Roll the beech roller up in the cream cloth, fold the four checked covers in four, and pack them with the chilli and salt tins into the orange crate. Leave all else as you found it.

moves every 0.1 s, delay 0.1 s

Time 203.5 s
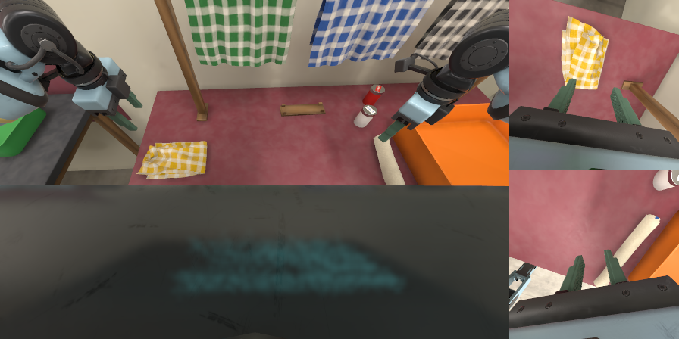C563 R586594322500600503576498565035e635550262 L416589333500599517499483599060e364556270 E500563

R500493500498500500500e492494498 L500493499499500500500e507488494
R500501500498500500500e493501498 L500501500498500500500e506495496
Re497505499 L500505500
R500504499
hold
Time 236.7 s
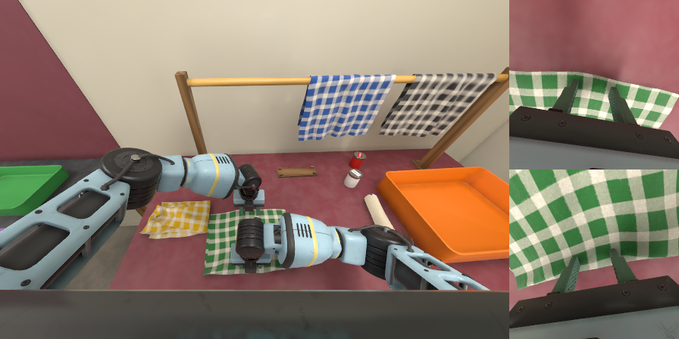C545 R495661295500600501600500500051e571607286 L491660344500600501600500501052e435567307 E500545

R500502501500500500495 L500502500500500500495
hold
L500502499500500500497
R500502500500500500497
L499502500
hold
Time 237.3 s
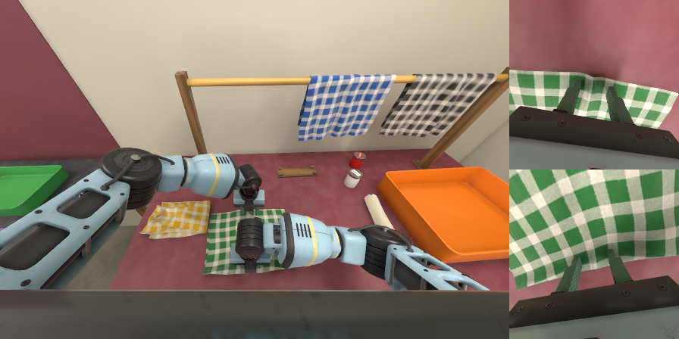C545 R495661295501600501600499500044e571606286 L491660344500600501600500501044e435567307 E500545

R500501500500499501496 L500502500499500500495
hold
R500502500499500500497 L500502500500500500500
hold
hold
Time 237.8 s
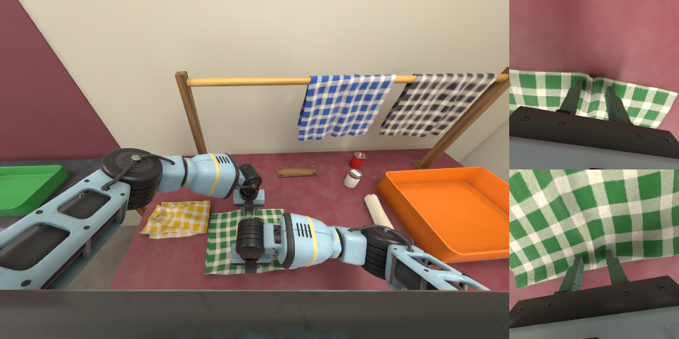C545 R495661295500600500600500501037e571606286 L491660344500600500600500501039e435568307 E500545

hold
R499501500500500501495 L500502500500500500493
hold
R500502500500500500500
hold
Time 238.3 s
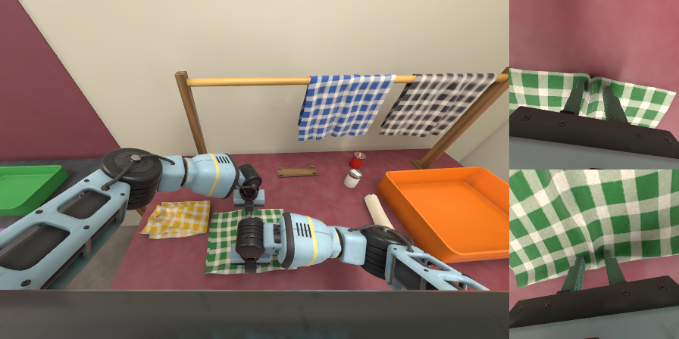C545 R495661295500600500600500501032e571606286 L491660344500600500600500501033e435568307 E500545

hold
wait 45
R500502500500500500493 L499502500500500500493
hold
R500501500500500500497 L499502500500500500497
hold
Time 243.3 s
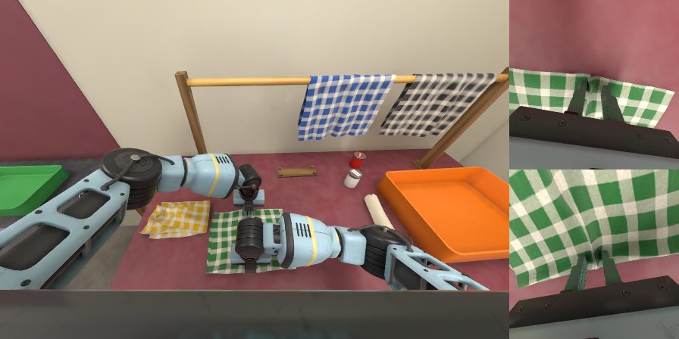C545 R495661295501600500600499501023e571606286 L491660344500600500600500501023e435568307 E500545

R499502500500500501495 L500502500500500500495
hold
L500502500500500500497
hold
R500501500500500500494 L500502500500500500496
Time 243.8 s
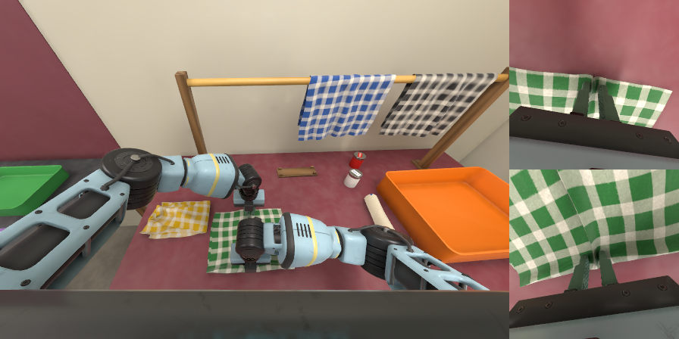C545 R495661295500600500600500501018e571607286 L491660344500600500600500501016e435568307 E500545

hold
hold
hold
R500502500500500500496 L499502500500500500496
hold
R500501500500500500497
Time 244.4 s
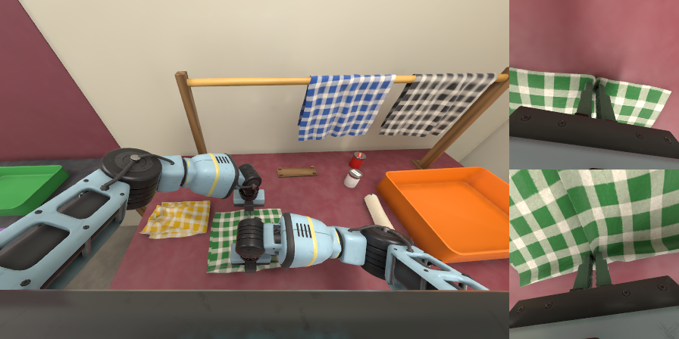C545 R495661295500600501600500501008e571607286 L491660344500600500600500501008e435568307 E500545

hold
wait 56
R500499500 L500500500
R500496500 L500498500
R500492500 L500494500500500500495
R500487500 L500489500
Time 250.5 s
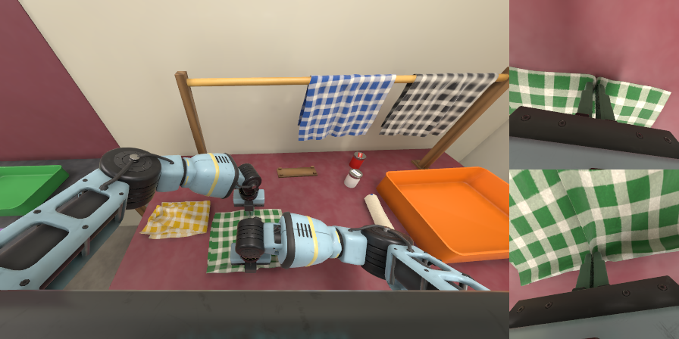C545 R495660295500600501600500501002e571606286 L491659344500600500600500501006e435567307 E500545

R500484500 L500485500
R499482499 L499483500
R497478499 L498479500
R494475499 L498475500
R492472499e490486513 L498472500
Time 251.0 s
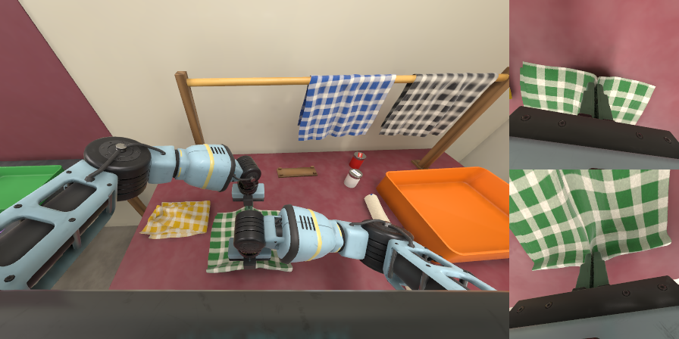C545 R493648294500600501600500501002e569603289 L490648344501600500600499501003e431560308 E500545

R491471499e489476519 L496471500500500501500e493478501
R489472499e489469522 L495471500e493478501
R487472499499500500500e487471519 L494471500
R485472499499500501500e486471517 L488472500499500502500
R481470499499500502500e483474514 L482470501
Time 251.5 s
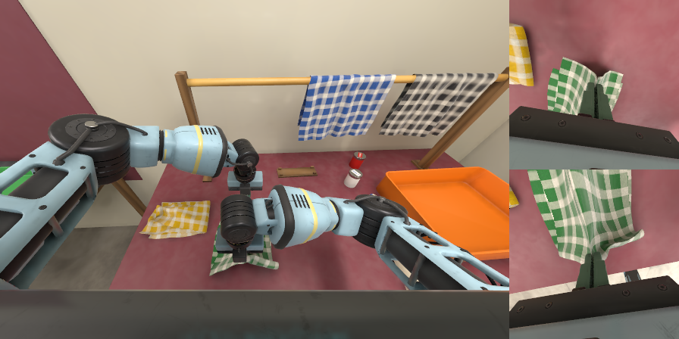C545 R487632294499600501600501501002e563589299 L487632343499600500600501501003e426549308 E500545

R477472500499500502500e479481509 L476471501500500503500
R475475500500500502500e478480508 L473475500500500503500
R473480499500500503500e479478508 L471481500500500504500
R471487499500500505500e480485504 L470487500500500505500
R469491500500500506500 L469491500500500506500
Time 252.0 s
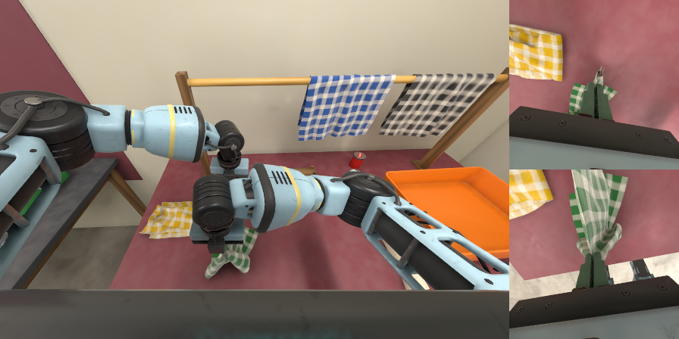C545 R474621294495600500600505501002e554579303 L474621344494600500600506501003e417540306 E500545

R467492500500500507500 L467492501500500507500
R465494499500500508500 L465495500500500507500
R464496499500500507500 L464496500500500507500
R470498499500500506500 L470497501500500506500
R479499499500499504500 L479499500500500504500
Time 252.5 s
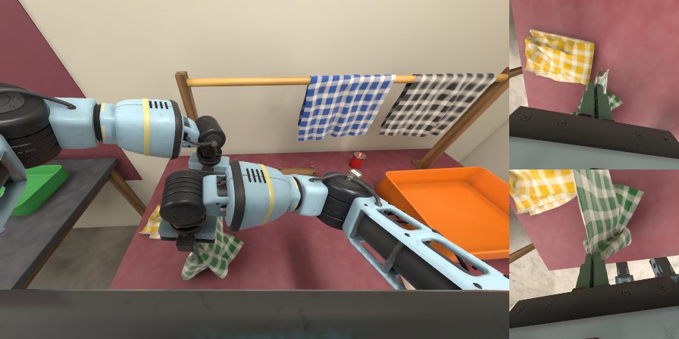C545 R455618294482598500598518501002e540578301 L455617343481598500598519501003e406536303 E500545

R490499500 L490500500
R497499500500500501500 L497500501500500501500
hold
hold
L500500500
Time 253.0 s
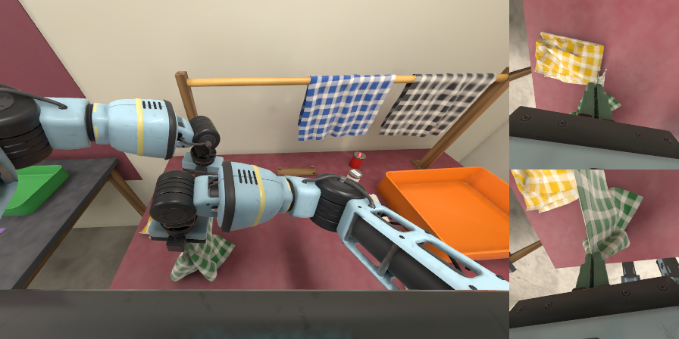C545 R452617294480598500598520501002e538578301 L452617343479598500598521501003e405536302 E500545

hold
hold
hold
hold
hold
